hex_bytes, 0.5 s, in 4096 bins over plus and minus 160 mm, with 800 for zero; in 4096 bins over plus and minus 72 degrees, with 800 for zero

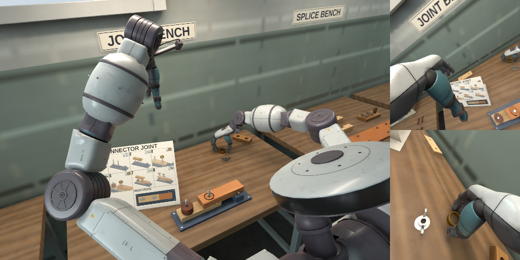R 115 821 1247, 0 100 -1, -92 0 40, 54, tips 21 20 153, 34 95 155, 9 95 155. L -175 295 802, 0 100 0, 45 0 -89, 119, tips 21 14 152, 30 -130 154, 6 -130 154. Base. Camera 1702, -3 48 88, 100 7 0

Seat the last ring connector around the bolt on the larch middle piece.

8017FF7E48008008009CF8038388018037CA8038007C7805800800800800800800000800800800800800800800800800800800800
